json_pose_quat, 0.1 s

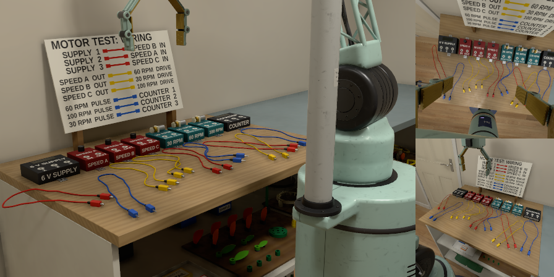R 627 72 346, 0 0 -100, 0 -100 0, 176. Camera -522 988 489, 69 -67 -27, -70 -71 -2
{"arm": {"position": [0.627, 0.072, 0.346], "rotation": [0.000, 1.000, 0.000, 0.000], "gripper": 0.176}}

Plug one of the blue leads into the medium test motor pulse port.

{"arm": {"gripper": 0.136}}
